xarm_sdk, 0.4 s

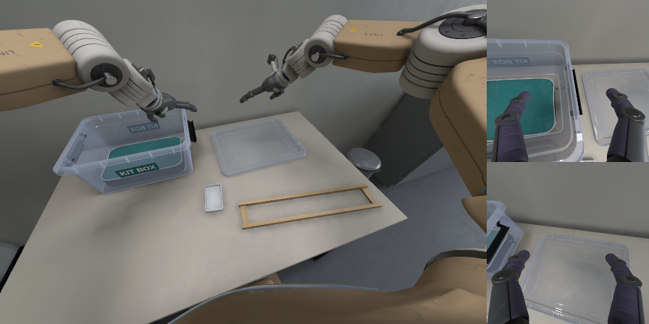R 678 -237 1012, 63 28 -72, 24 -96 -16, 124, tips 0 -70 146, 0 70 147. L 645 80 1012, 67 -14 -72, -4 -99 16, 124, tips 0 70 146, 0 -70 147. Base. Head -15 48. Camera 104 -24 1321, 64 -17 -75, -26 -97 0
right.set_servo_cartesian([678.1, -237.4, 1012.4, -167.9, -42.3, 6.0])
right.set_gripper_position(834)
right.move_thumb(0.0, -70.3, 146.0)
right.move_index(0.0, 70.0, 146.5)
left.set_servo_cartesian([644.8, 80.0, 1012.4, 167.8, -42.2, 5.8])
left.set_gripper_position(834)
left.move_thumb(0.0, 70.4, 145.7)
left.move_index(0.0, -69.9, 146.9)
base.move(0.0, 0.0, 0.0)
head.move(-14.9, 47.9)

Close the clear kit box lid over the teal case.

right.set_servo_cartesian([678.0, -237.3, 1012.5, -167.9, -42.3, 6.0])
right.move_thumb(0.0, -70.4, 146.0)
right.move_index(0.0, 69.9, 146.3)
left.set_servo_cartesian([644.9, 80.0, 1012.6, 167.8, -42.2, 5.8])
left.set_gripper_position(835)
left.move_thumb(0.0, 70.3, 145.8)
left.move_index(0.0, -69.9, 146.4)
base.move(-0.5, -95.6, -1.9)
